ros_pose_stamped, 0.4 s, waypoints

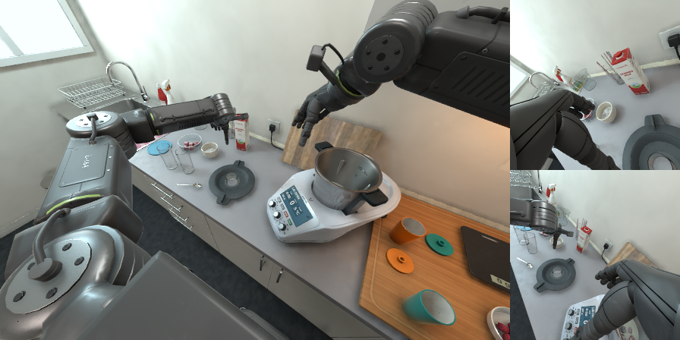R 464 123 492, -28 25 -93, 89 44 -15, 81, tips 13 -10 103, 18 89 104, 3 90 105, -11 90 102, -24 88 86. L 586 460 300, 6 7 -100, -63 -77 -9, 81, tips 13 10 103, 18 -89 104, 3 -90 105, -11 -90 102, -24 -88 86. Base. Head 30 45. Camera 125 43 705, 61 35 -71, 50 -87 0
right_pose: {position: {x: 0.4635, y: 0.1225, z: 0.4922}, orientation: {x: -0.529, y: -0.827, z: -0.030, w: 0.186}}
right_gripper: {position: 0.0806}
right_thumb: {thumb_x: 0.0125, thumb_y: -0.0104, thumb_z: 0.1033}
right_index: {index_x: 0.0177, index_y: 0.0890, index_z: 0.1043}
right_middle: {middle_x: 0.0033, middle_y: 0.0896, middle_z: 0.1053}
right_ring: {ring_x: -0.0105, ring_y: 0.0899, ring_z: 0.1022}
right_little: {little_x: -0.0237, little_y: 0.0878, little_z: 0.0858}
left_pose: {position: {x: 0.5855, y: 0.4596, z: 0.3003}, orientation: {x: -0.941, y: 0.336, z: -0.015, w: 0.042}}
left_gripper: {position: 0.0806}
left_thumb: {thumb_x: 0.0126, thumb_y: 0.0104, thumb_z: 0.1033}
left_index: {index_x: 0.0177, index_y: -0.0891, index_z: 0.1042}
left_middle: {middle_x: 0.0034, middle_y: -0.0896, middle_z: 0.1052}
left_ring: {ring_x: -0.0105, ring_y: -0.0901, ring_z: 0.1021}
left_little: {little_x: -0.0236, little_y: -0.0879, little_z: 0.0857}
base: {forward: 0.0000, left: 0.0000, turn_left: 0.000}
head: {pan: 0.524, tilt: 0.788}

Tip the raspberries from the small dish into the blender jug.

right_pose: {position: {x: 0.5034, y: 0.0874, z: 0.4696}, orientation: {x: -0.507, y: -0.793, z: -0.172, w: 0.290}}
left_pose: {position: {x: 0.5855, y: 0.4594, z: 0.3004}, orientation: {x: -0.941, y: 0.336, z: -0.015, w: 0.042}}
base: {forward: 0.0001, left: 0.0000, turn_left: 0.000}
